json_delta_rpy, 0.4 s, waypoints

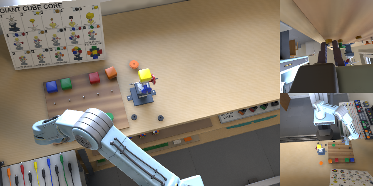R 477 290 34, -1 -62 -78, 100 -1 0, 15. Base. Camera 82 234 1336, 36 -16 -92, -28 -96 6

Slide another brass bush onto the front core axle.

{"arm": {"position": {"x": 4.6, "y": -77.0, "z": 43.3}, "rotation": {"roll": -5.5, "pitch": -26.0, "yaw": 4.9}, "grip": 0.00}}
